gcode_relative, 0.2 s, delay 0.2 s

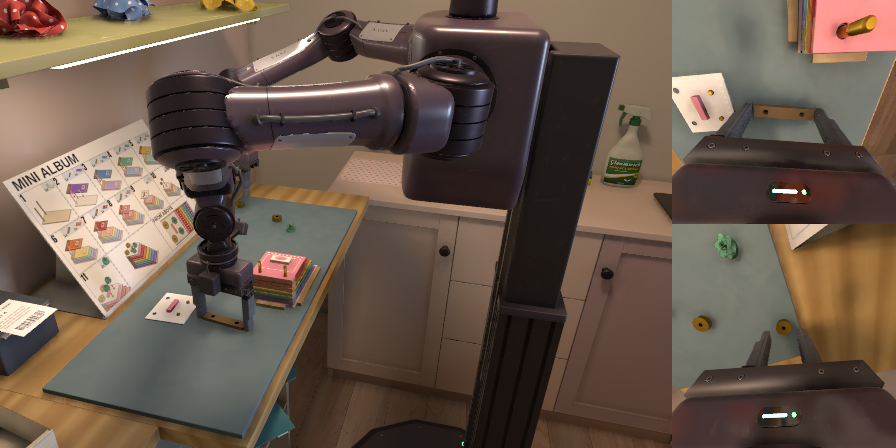R 605 -315 61, 0 0 -100, 96 -27 0, 38. L 435 163 24, 0 0 -100, -99 15 0, 90. Base. Camera 68 868 615, 20 -87 -46, -97 -23 2

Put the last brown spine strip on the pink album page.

T2 G91 G1 X0.1 Y0.1 Z3.7 A0.0 B0.0 C0.0 S74.2
